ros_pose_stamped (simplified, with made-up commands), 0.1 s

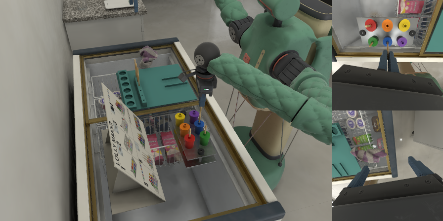R 631 -555 273, 0 0 -100, 0 -100 0, 110. L 574 294 208, 0 0 -100, -29 -96 0, 5. Base. Camera 967 1026 906, -24 -70 -67, -95 32 0
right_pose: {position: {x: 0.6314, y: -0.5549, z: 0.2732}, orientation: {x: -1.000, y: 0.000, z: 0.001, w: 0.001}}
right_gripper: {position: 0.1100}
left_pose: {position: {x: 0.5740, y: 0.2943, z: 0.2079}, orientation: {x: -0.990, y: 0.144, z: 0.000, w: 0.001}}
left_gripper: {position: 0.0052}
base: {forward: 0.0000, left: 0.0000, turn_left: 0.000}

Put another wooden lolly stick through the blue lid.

right_pose: {position: {x: 0.6314, y: -0.5549, z: 0.2732}, orientation: {x: -1.000, y: 0.000, z: 0.001, w: 0.000}}
left_pose: {position: {x: 0.5733, y: 0.2949, z: 0.1641}, orientation: {x: -0.990, y: 0.144, z: -0.001, w: 0.001}}
left_gripper: {position: 0.0000}
